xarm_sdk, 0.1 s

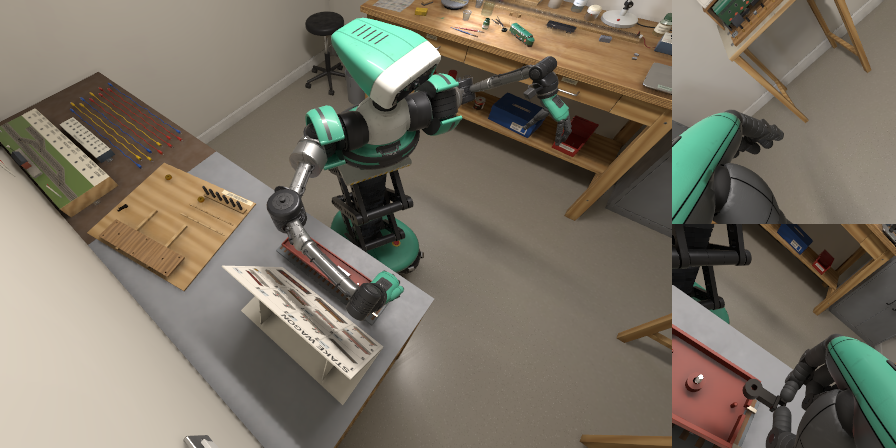R 544 -225 962, 0 -1 -100, -50 87 -1, 0, tips 18 35 106, 19 55 107, 6 45 64, -10 42 57, -22 41 52. L 240 539 1029, 0 0 -100, -90 -43 1, 96, tips 15 12 123, 21 -106 124, 4 -106 125, -13 -107 122, -28 -104 102. Base. Camera 819 -410 1826, -53 15 -84, 35 94 -5
right.set_servo_cartesian([543.9, -225.3, 962.4, -179.7, -0.1, -150.2])
right.set_gripper_position(0)
right.move_thumb(17.7, 34.7, 106.0)
right.move_index(18.8, 54.6, 107.4)
right.move_middle(6.4, 44.7, 64.4)
right.move_ring(-10.3, 42.3, 57.1)
right.move_little(-21.7, 41.1, 52.0)
left.set_servo_cartesian([239.9, 539.2, 1028.9, 179.7, -0.1, -64.5])
left.set_gripper_position(850)
left.move_thumb(15.1, 12.0, 123.1)
left.move_index(21.1, -105.7, 124.2)
left.move_middle(4.0, -106.2, 125.3)
left.move_ring(-12.5, -106.9, 121.5)
left.move_little(-28.1, -104.4, 102.2)
base.move(0.0, 0.0, 0.0)

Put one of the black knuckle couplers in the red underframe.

right.set_servo_cartesian([544.8, -222.7, 943.8, -180.5, -2.7, -148.4])
right.move_thumb(17.9, 38.4, 104.8)
right.move_index(19.4, 50.9, 105.1)
right.move_middle(6.4, 44.8, 64.4)
right.move_ring(-10.4, 42.5, 56.8)
right.move_little(-21.0, 40.2, 52.6)
left.set_servo_cartesian([239.9, 539.1, 1029.0, 179.7, -0.1, -64.5])
